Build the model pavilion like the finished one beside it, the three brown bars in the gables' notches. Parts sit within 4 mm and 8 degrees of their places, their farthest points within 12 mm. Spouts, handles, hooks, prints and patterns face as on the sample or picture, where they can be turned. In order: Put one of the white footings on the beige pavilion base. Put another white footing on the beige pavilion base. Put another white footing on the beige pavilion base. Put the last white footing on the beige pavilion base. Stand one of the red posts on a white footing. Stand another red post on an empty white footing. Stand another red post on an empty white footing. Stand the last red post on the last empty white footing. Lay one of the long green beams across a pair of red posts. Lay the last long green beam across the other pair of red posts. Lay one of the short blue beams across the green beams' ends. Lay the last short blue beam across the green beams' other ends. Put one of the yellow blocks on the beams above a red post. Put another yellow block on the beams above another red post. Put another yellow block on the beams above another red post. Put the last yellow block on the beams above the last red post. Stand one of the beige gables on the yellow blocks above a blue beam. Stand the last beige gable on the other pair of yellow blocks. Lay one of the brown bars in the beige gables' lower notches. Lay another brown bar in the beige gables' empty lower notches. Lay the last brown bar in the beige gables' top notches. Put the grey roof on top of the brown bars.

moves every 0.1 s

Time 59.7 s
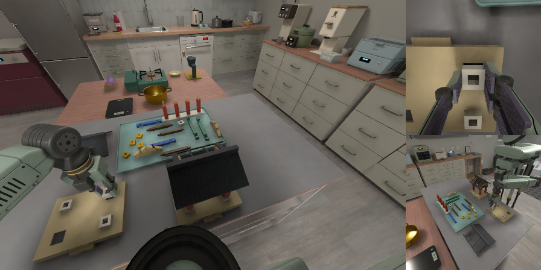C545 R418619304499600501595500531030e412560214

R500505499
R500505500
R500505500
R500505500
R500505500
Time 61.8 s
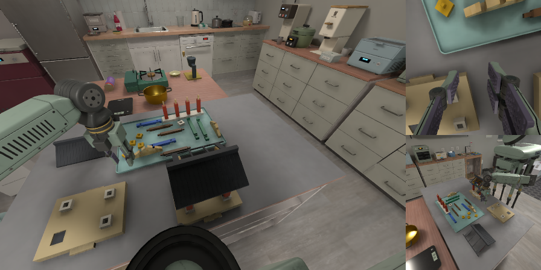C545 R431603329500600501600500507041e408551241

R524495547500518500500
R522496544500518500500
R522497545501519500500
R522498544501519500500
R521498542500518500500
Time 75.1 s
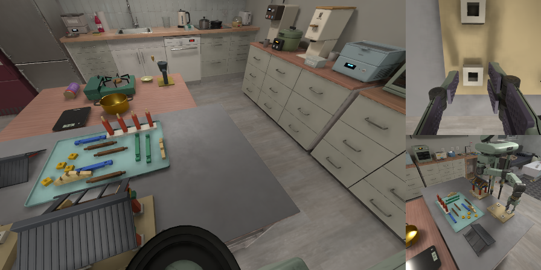C545 R329615242499600502596500529041e413566208

R512466521
R518468532
R522474540500500500495
R524479543
R525482544
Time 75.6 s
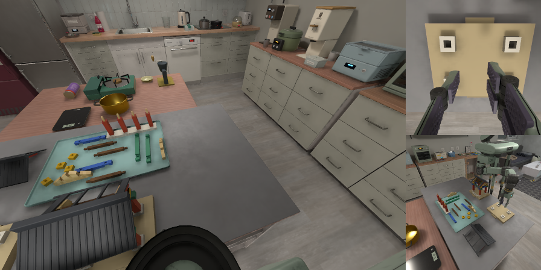C545 R338601257499600502596501529039e414558210

R526483545
R525485544500499499500
R525486545
R525488545
R526487546
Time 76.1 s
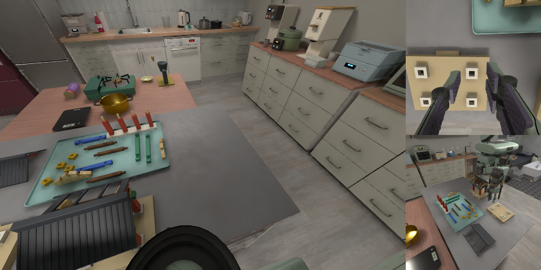C545 R353592284499600502595500530036e412553218

R526488545
R525489545
R526490545
R526490546
R526491546499500500500
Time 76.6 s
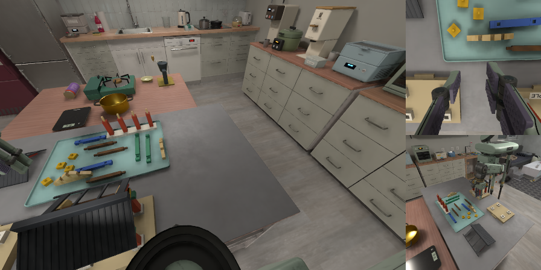C545 R366586307499600502595500530036e410548232

R526491545
R526491546500499499500
R526491546
R526492546
R526492546
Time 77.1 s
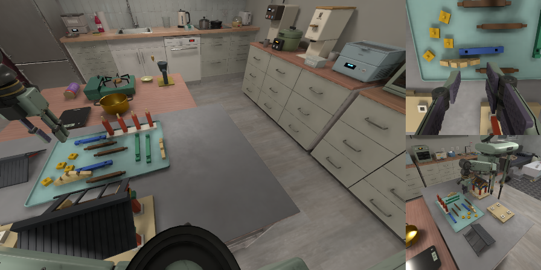C545 R382581334500600501595500531036e411544252

R526492546
R526493545
R526493546
R526493546500500501500
R527494547
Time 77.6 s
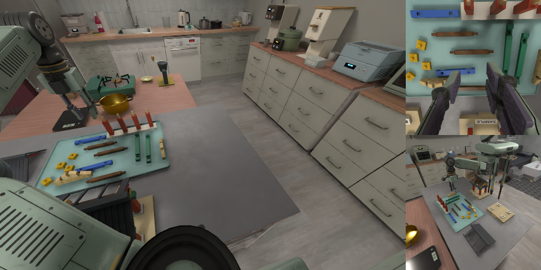C545 R396577359500600500595500531036e417542275

R526495547500500500500
R526495546
R525496544
R523498541
R519501534
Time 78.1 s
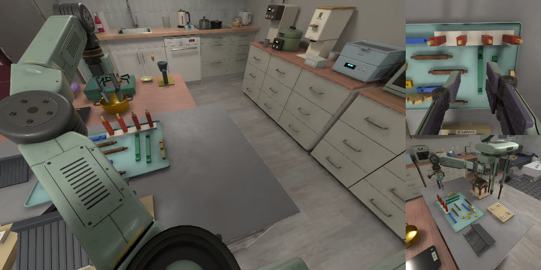C545 R408574382501600500595499531036e432543302

R515505526
R511509520
R505509512
R502505505
R500501501500499500500
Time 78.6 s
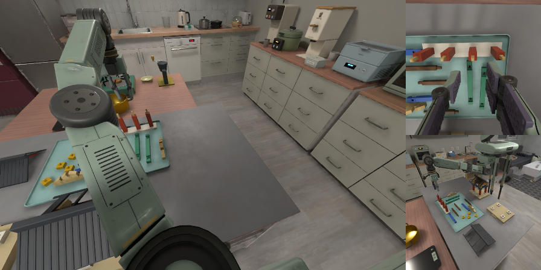C545 R415578393500600500595500531036e440546311

hold
hold
hold
hold
Re501494498
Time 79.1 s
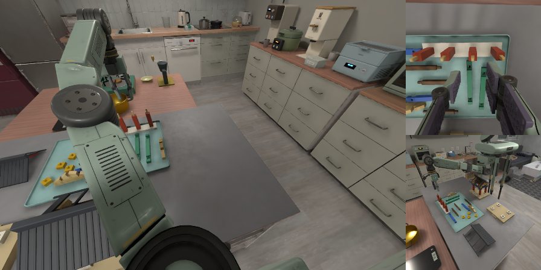C545 R415578393500600500595500532036e441546312

Re503490497
Re504490498
Re505491499
Re506491499
Re506491499
